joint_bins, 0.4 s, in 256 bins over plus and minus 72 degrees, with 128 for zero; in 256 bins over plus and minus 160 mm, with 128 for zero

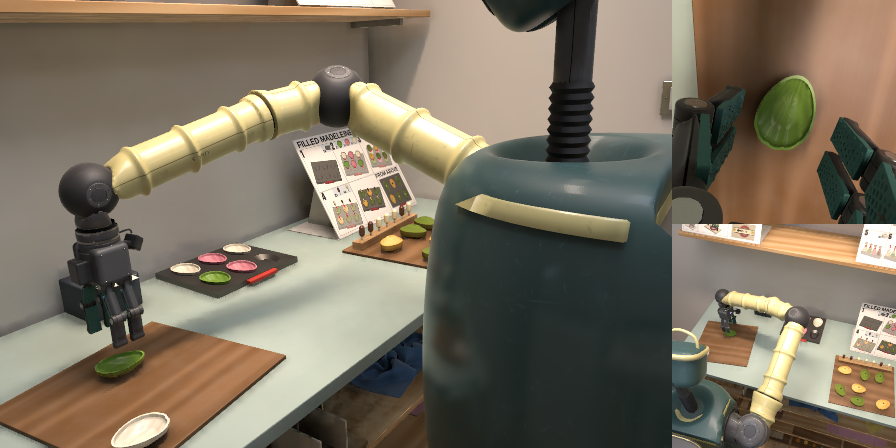R joints 113 11 72 92 112 77 -9, 707 153 87, 0 -1 -100, -99 11 0, 70. Torso joints 530. Base. Camera -109 654 514, 56 -78 -29, -82 -57 -5

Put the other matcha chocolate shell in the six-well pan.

128 127 127 128 128 127 133 160 128 128 128 128
